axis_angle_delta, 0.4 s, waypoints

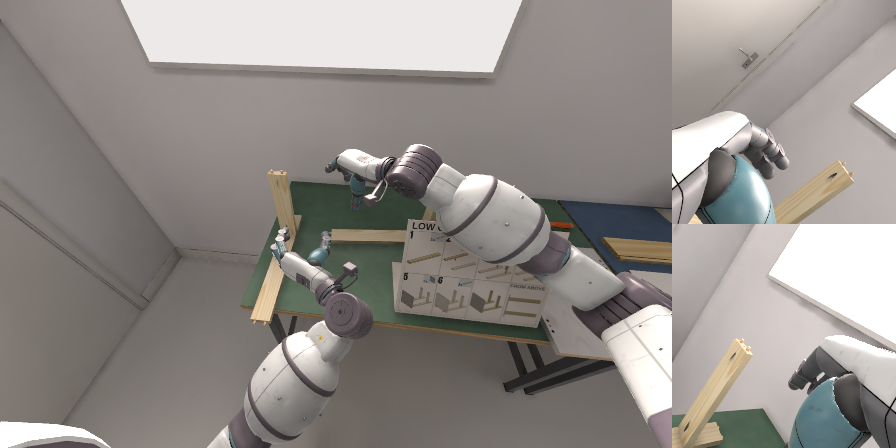R 679 6 1119, 35 28 -89, 68 58 45, 83, tips 23 -13 152, 22 126 154, 9 54 93. L 551 103 1046, 99 2 -15, 2 -100 -1, 86, tips 21 -5 153, 34 -112 154, 9 -111 154. Base. Head 2 46. Camera 124 3 1538, 70 3 -72, 4 -100 0

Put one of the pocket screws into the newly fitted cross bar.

right position: 0.0 0.0 0.1; gripper: 8.4; thumb: -0.2 0.0 0.0; index: 0.0 0.3 -0.1; middle: 0.0 0.0 0.0
left position: 0.0 0.0 0.0; rotation: 0.67 0.74 0.02 0.2; gripper: 8.1; thumb: 0.0 1.8 -0.1; index: -1.2 -1.8 -0.2; middle: -0.1 5.6 -5.9
base: -0.1 0.0 0.0
